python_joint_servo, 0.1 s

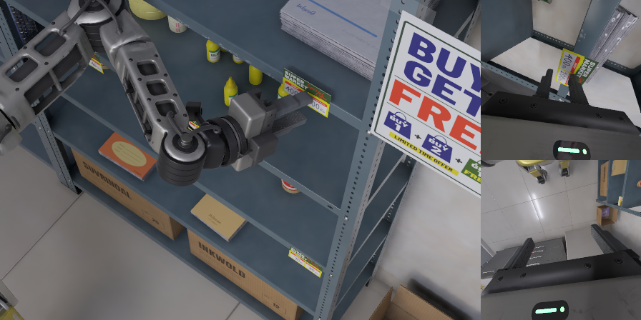R joints 155 4 -102 74 -26 104 -109, 277 31 1388, 0 0 -100, 0 100 0, 110. L joints 19 93 -13 121 21 -101 4, 390 579 1223, 32 91 -27, 0 28 96, 31. Torso joints 488. Camera 702 21 2221, -29 38 -88, 80 60 0
right.servo_j([2.711, 0.072, -1.773, 1.286, -0.450, 1.807, -1.906])
right.gripper.move(0.110)
left.servo_j([0.324, 1.619, -0.219, 2.107, 0.359, -1.768, 0.078])
left.gripper.move(0.031)
torso.move(0.488)

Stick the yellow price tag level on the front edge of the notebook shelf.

right.servo_j([2.710, 0.063, -1.773, 1.278, -0.449, 1.809, -1.905])
left.servo_j([0.255, 1.663, -0.296, 2.105, 0.196, -1.736, 0.142])
left.gripper.move(0.032)
